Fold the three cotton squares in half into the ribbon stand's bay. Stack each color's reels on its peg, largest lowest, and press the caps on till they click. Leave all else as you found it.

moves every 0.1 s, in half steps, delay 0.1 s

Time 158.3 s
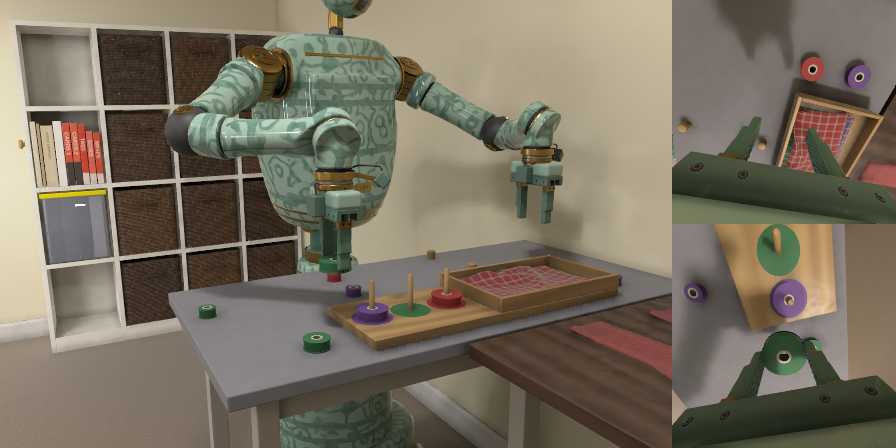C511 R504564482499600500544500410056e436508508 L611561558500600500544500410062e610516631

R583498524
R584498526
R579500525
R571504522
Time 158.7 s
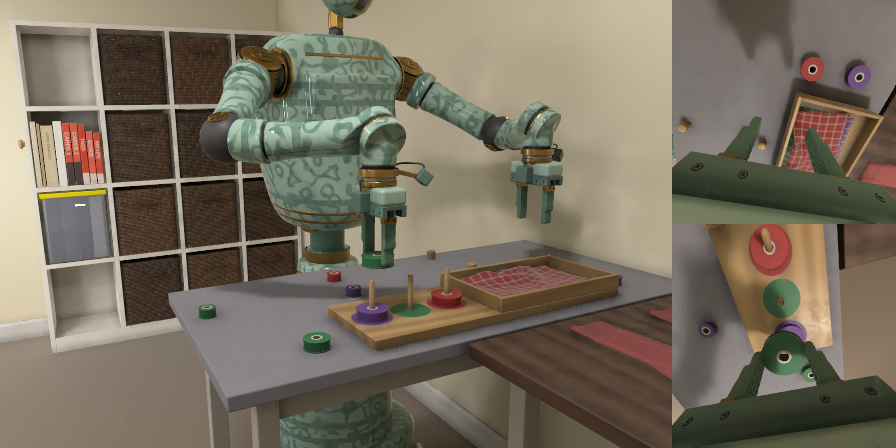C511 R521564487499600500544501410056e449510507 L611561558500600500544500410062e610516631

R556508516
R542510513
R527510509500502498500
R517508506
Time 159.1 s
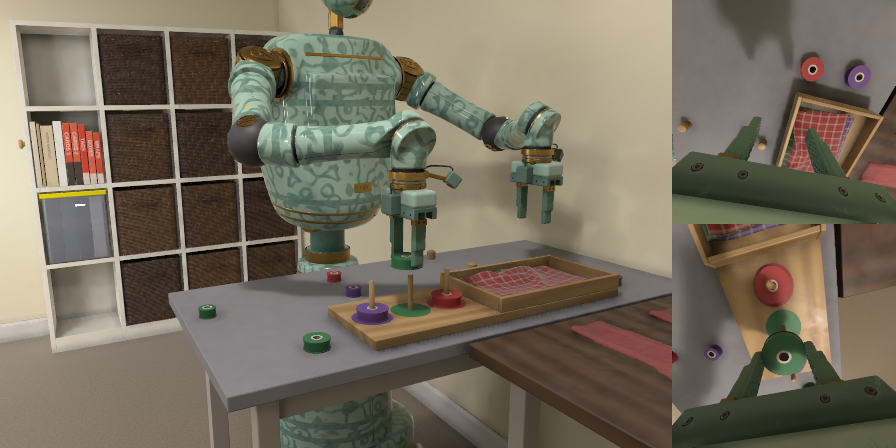C511 R533566491500600500543500410056e462512508 L611561558500600500544500410062e610516631

hold
hold
hold
hold
hold
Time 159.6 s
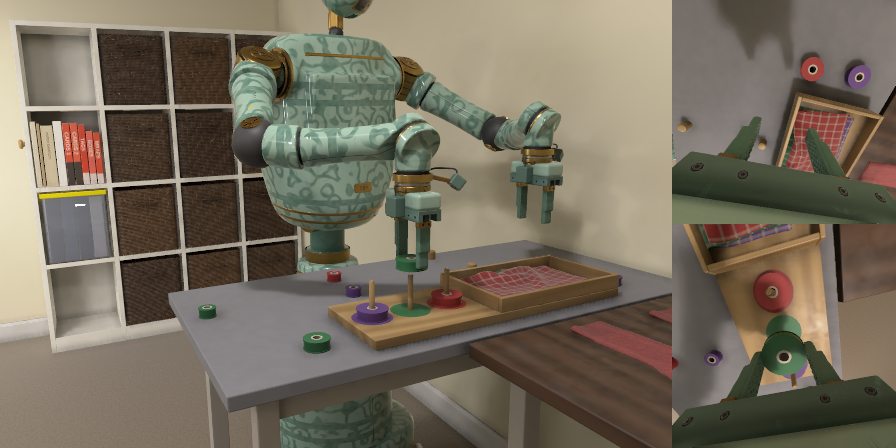C511 R534566491500600500543500410056e463512509 L611561558500600500544500410062e610516631

R500502500
R500506500
R500508500
R500510500
R500510502
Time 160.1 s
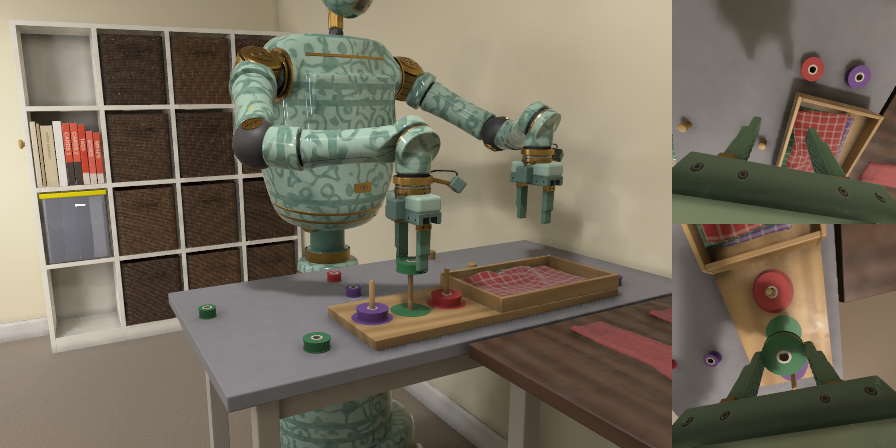C511 R534568491500600500543500410056e463513509 L611561558500600500544500410062e610516631

R498508502
R498510500
R498510500
R500510500
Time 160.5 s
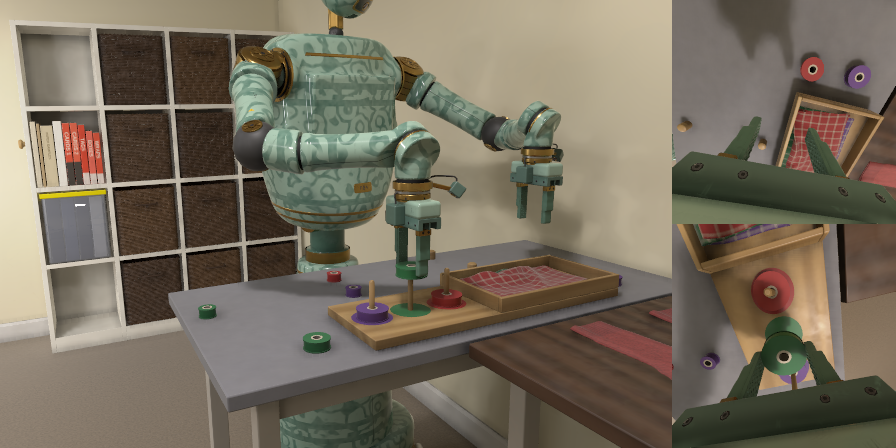C511 R534570491500600500543500410056e463514510 L611561558500600500544500410062e610516631

R500510500
R500510502
R500510502
R500510500
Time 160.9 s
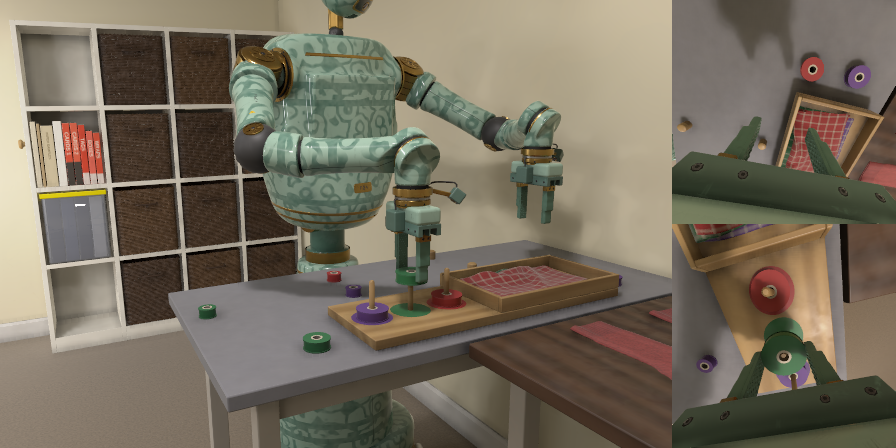C511 R534573491500600500543500410056e464515510 L611561558500600500544500410062e610516631

R500510500
R500510502
R500510502
R500510500
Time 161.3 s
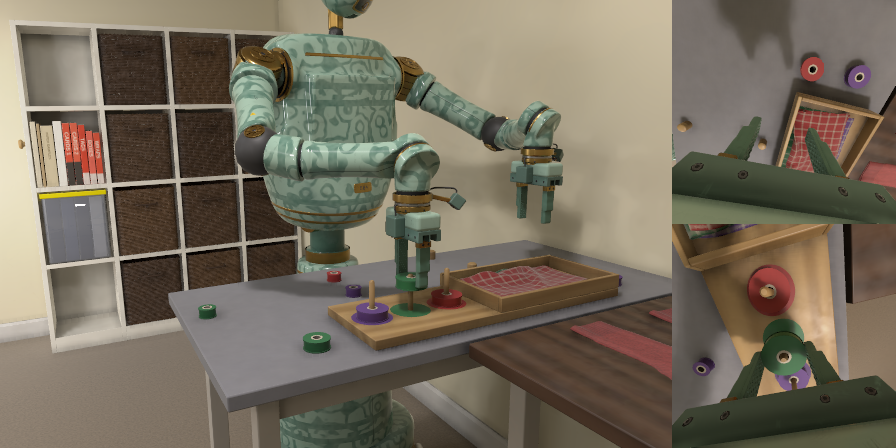C511 R534575491500600500543500410056e464516511 L611561558500600500544500410062e610516631

R500510500
R500510502
R500510502
R500510500
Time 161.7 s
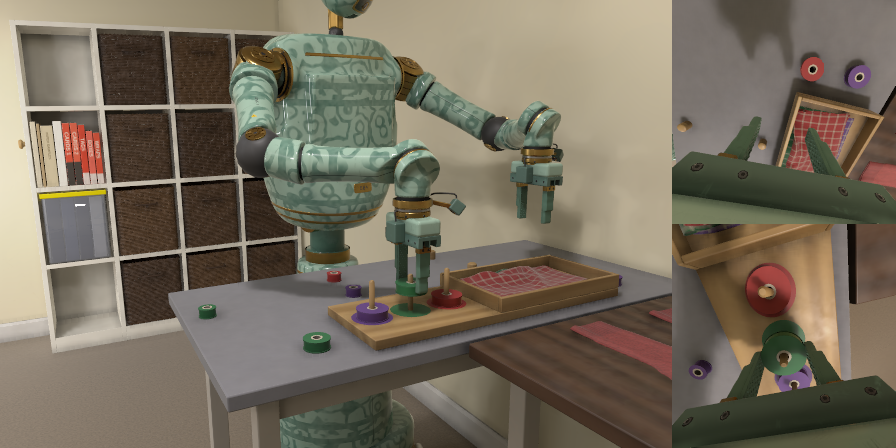C511 R534578491500600500543500410056e464517512 L611561558500600500544500410062e610516631

R500510500
R500508500498498500500
R500510500
R500510502500500500500
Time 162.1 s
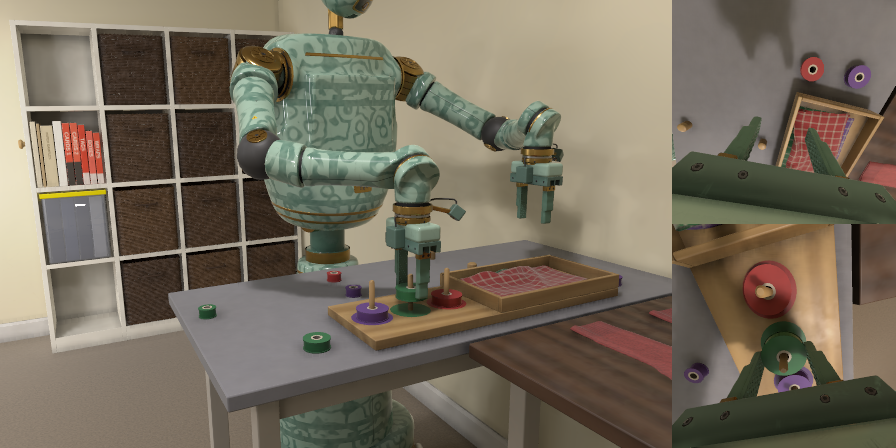C511 R534580491500600500544500410056e465518512 L611561558500600500544500410062e610516631

R498510502
R498510500
R500510500
R500510502
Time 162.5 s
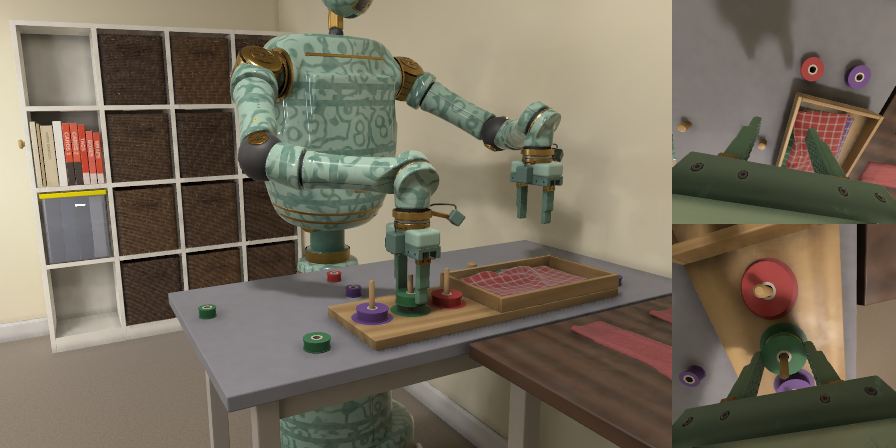C511 R534583491500600500544500410056e465519513 L611561558500600500544500410062e610516631

R500510502
R500510500
R500510500
R498510500
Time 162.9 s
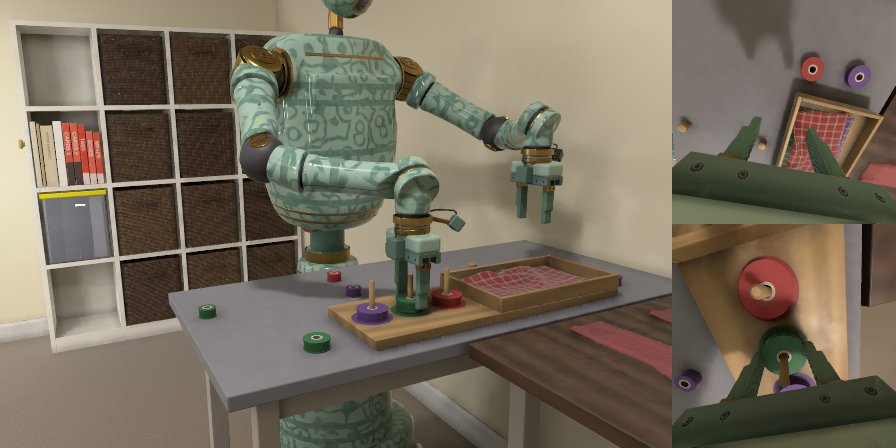C511 R534585491500600500544500410056e465520514 L611561558500600500544500410062e610516631

R498510500
R498510500
R500498500
hold
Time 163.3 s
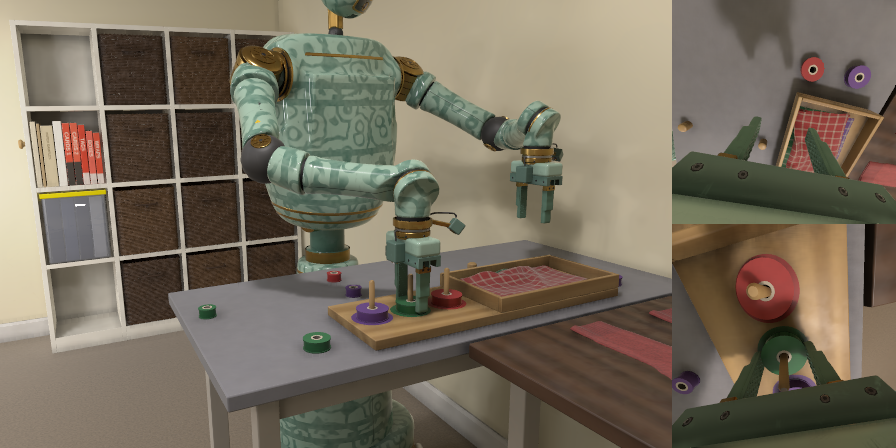C511 R534586491500600500544500410056e466520514 L611561559500600500544500410062e610516631

hold
hold
hold
hold
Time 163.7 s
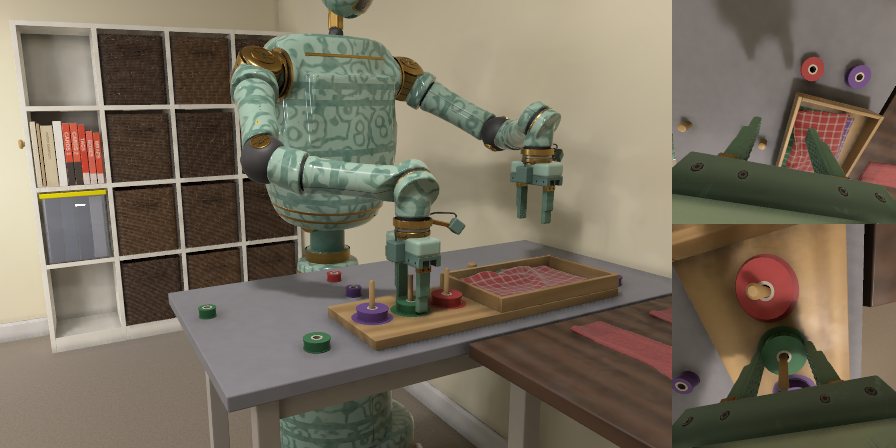C511 R534586491500600500544500410056e466520514 L611561558500600500544500410062e610516631

R498500502500500500514
hold
hold
R500498500
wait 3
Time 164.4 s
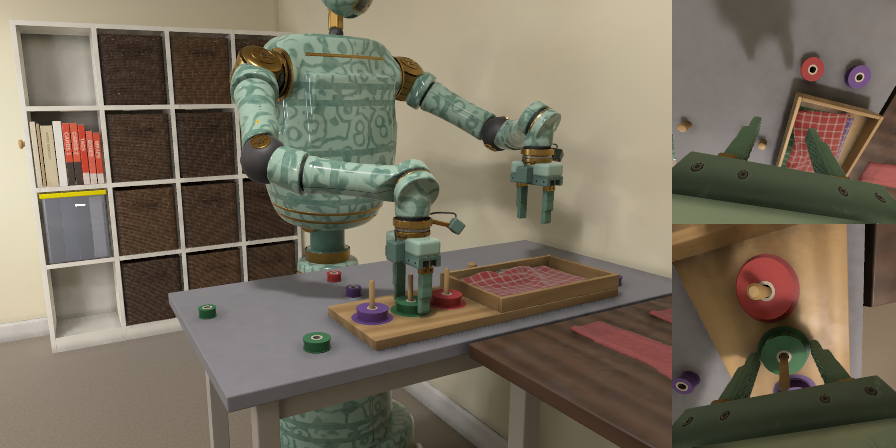C511 R534586491500600500544500410070e466520514 L611561558500600500544500410062e610516631

R500492500
R500482500
R498468500
R498456500
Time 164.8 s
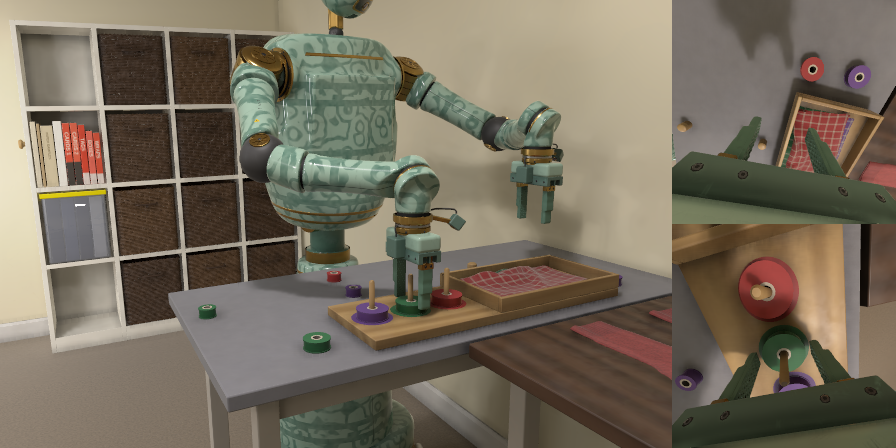C511 R534583491500600500544500410070e465519513 L611561558500600500544500410062e610516631

R498450500
R496450498
R489450491
R478452486
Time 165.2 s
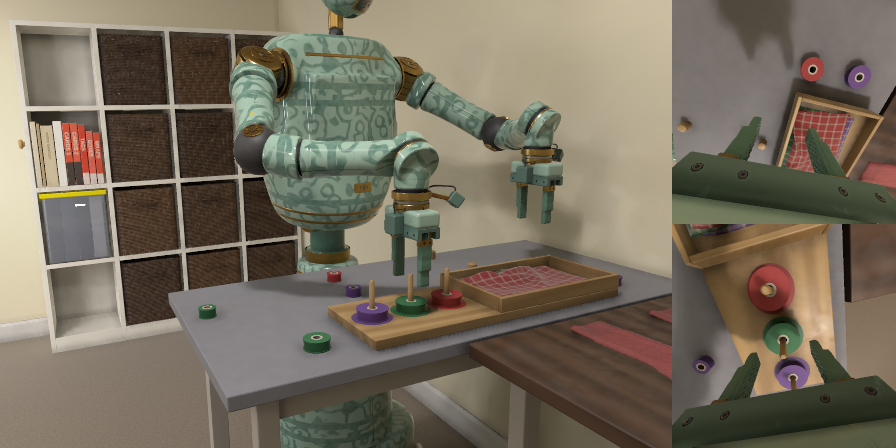C511 R533573491500600499544500410070e463516511 L611561558500600500544500410062e610516631

R465460476
R454474469502500500497
R443488460
R432498456
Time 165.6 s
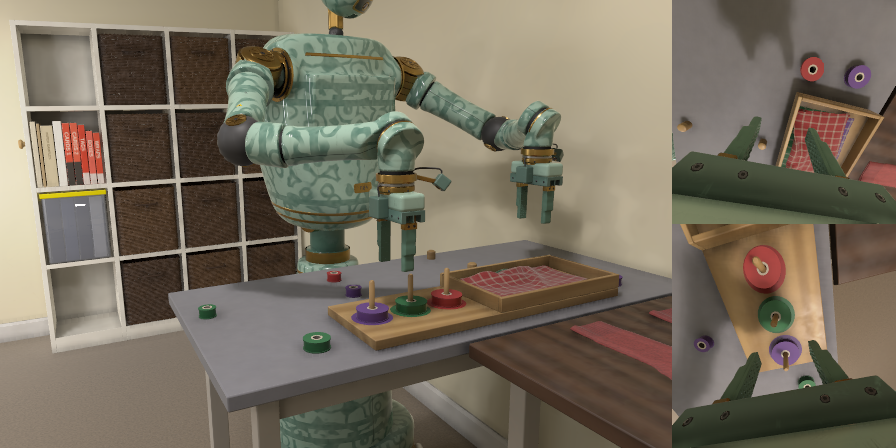C511 R525566484500600500544500410067e457511508 L611561558500600500544500410062e610516631

R428502452
R428504452
R430506452
R430508454500500502497
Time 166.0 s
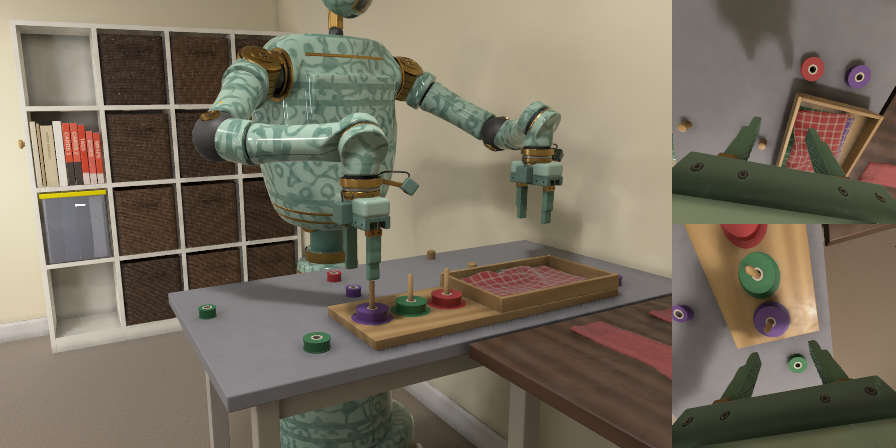C511 R509566474500600500544500410067e446509507 L611561558500600500544500410062e610516631

R439514459
R448526466
R459534473
R467538478
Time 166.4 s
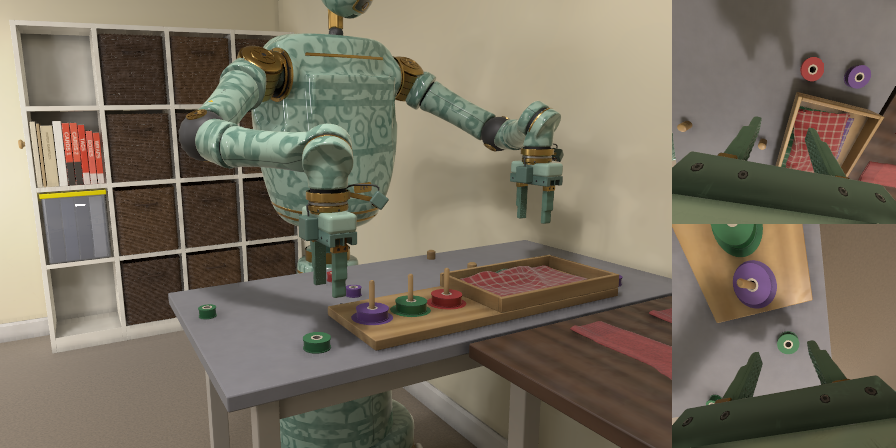C511 R495572464500600501544501410064e439509508 L611561558500600500544500410062e610516631

R478530486
R487520491
R494510497
hold
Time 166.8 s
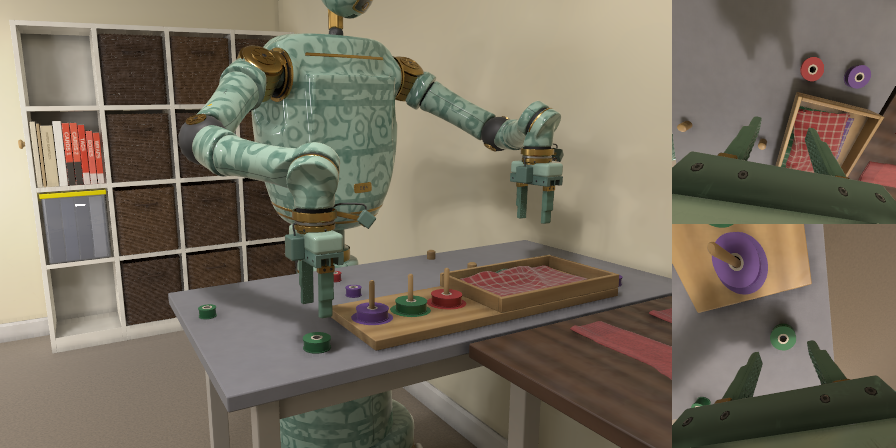C511 R492577462500600501544501410064e439511509 L611561558500600500544500410062e610516631

hold
hold
R500506500
R500516502
R500526502498500498500
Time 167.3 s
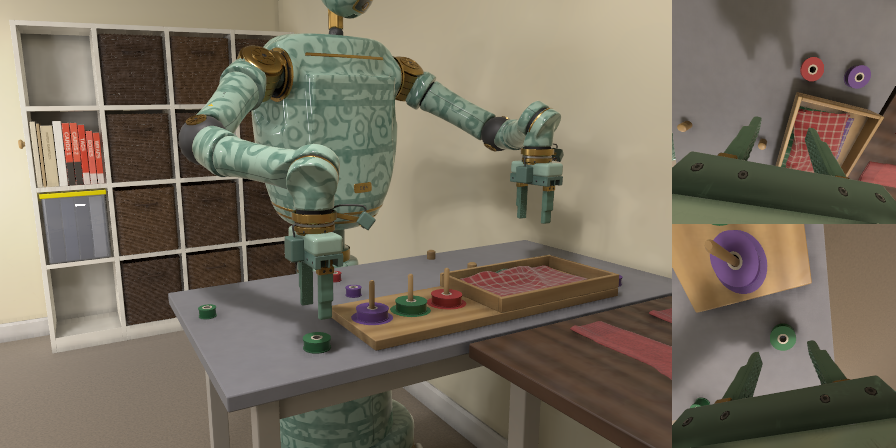C511 R492578462500600500544501410064e439511509 L611561558500600500544500410062e610516631

R500534502
R500536502
R500532500
R500528500
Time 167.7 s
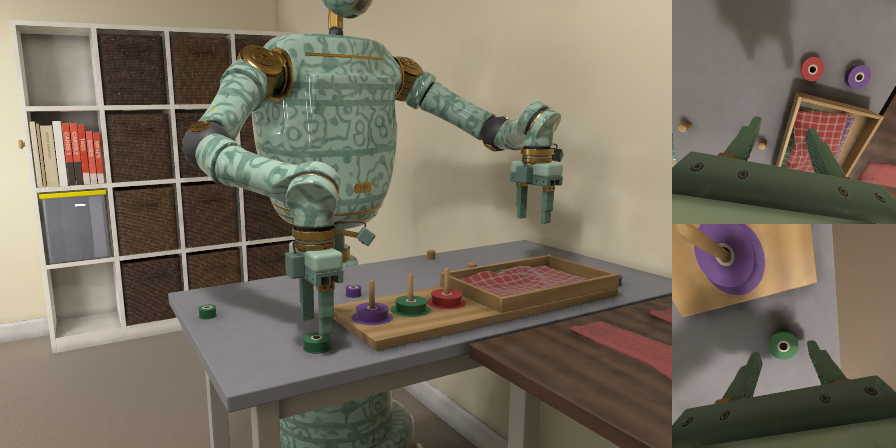C511 R492585462500600500544500410064e440514511 L611561558500600500544500410062e610516631

R498524500
R498520502
R498514502
hold
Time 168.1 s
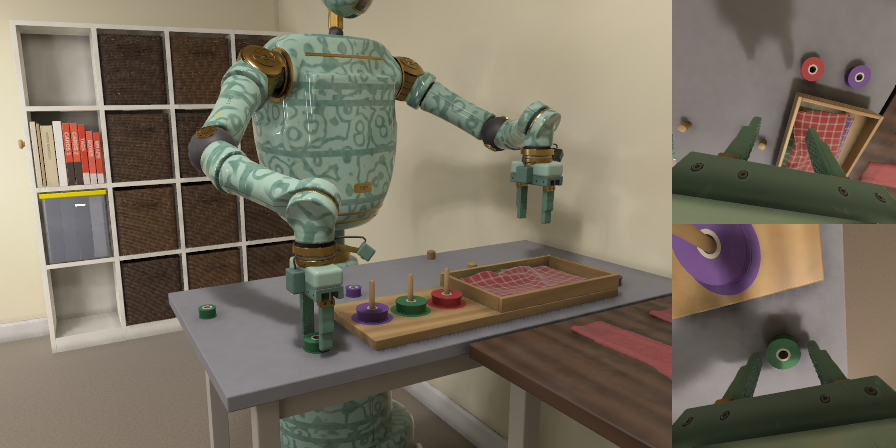C511 R492591462500600500543500410064e442516512 L611561558500600500544500410062e610516631

R500500500
hold
hold
R500498500500502500494
hold
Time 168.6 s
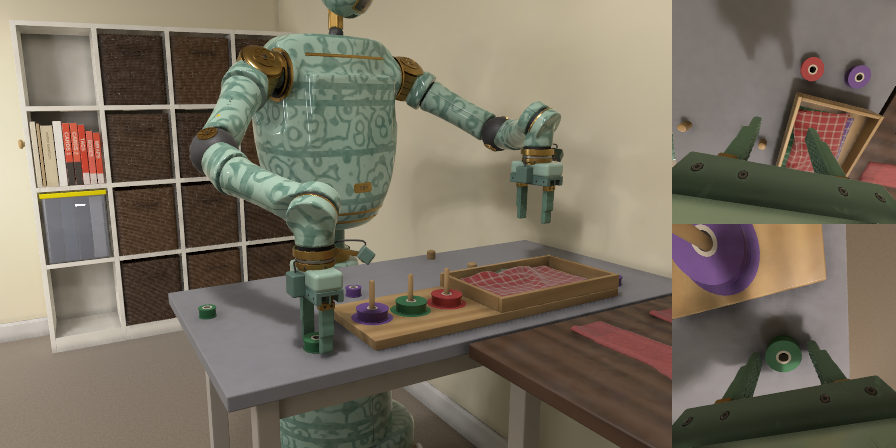C511 R492592462500600500543499410063e443517512 L611561558500600500544500410062e610516631

R500498502500500500494
hold
R498500500500500500494
hold
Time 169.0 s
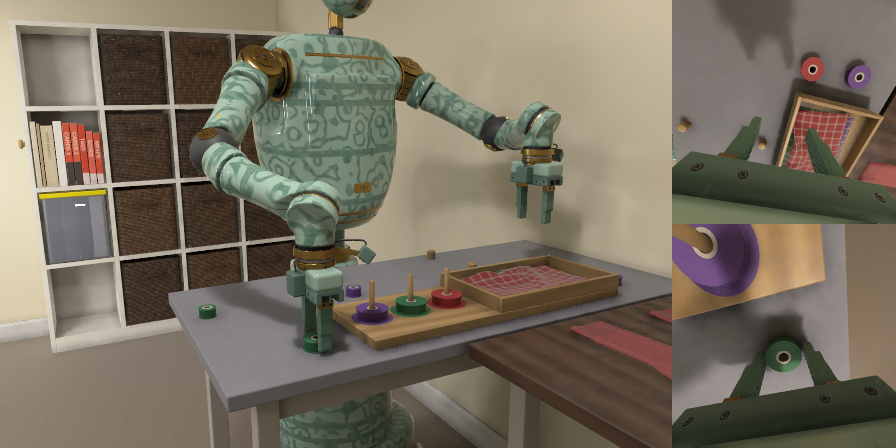C511 R492592462500600500543499410045e442517512 L611561558500600500544500410062e610516631

R500500500500500500494
hold
hold
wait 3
R500492500
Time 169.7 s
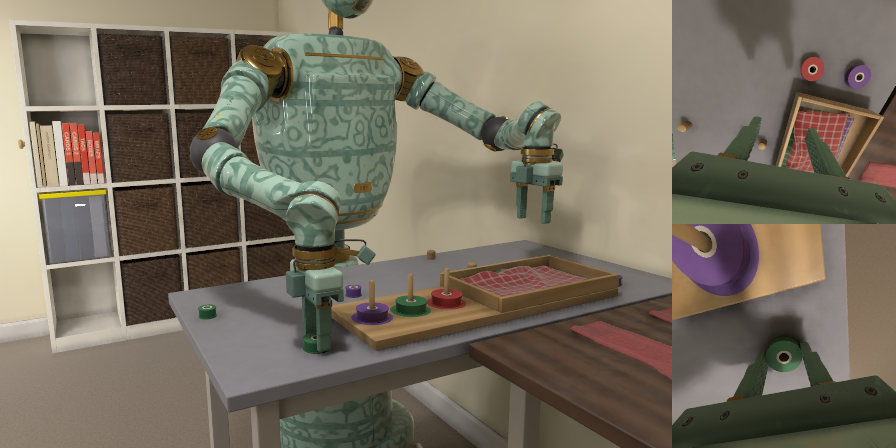C511 R492592462500600500543499410045e443517512 L611561559500600500544500410062e610516631

R500482500
R500468500
R500458502
R505452505
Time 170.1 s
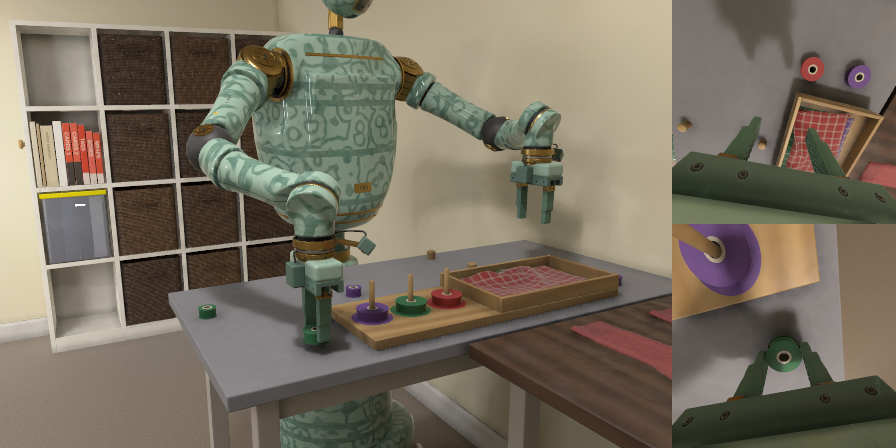C511 R492586462500600499543499410045e440514511 L611561558500600500544500410062e610516631

R509448509
R518444512
R522442516
R526444519
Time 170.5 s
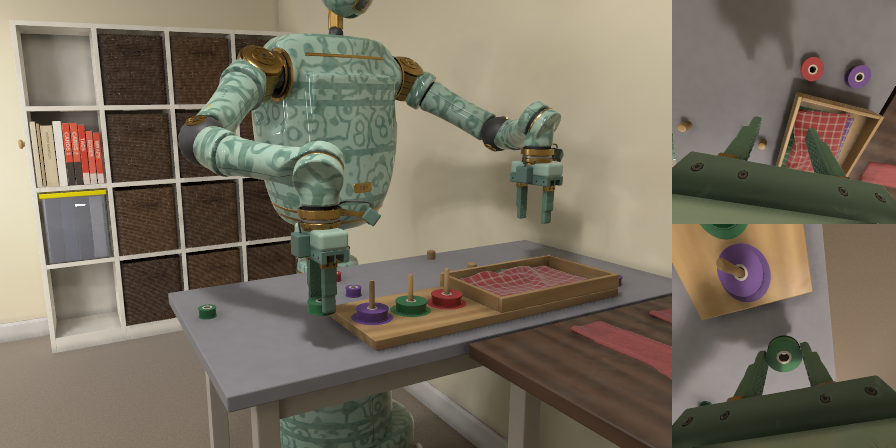C511 R496573464500600499543499410045e438510509 L611561558500600500544500410062e610516631

R531450521
R542462529
R553474538
R564486545
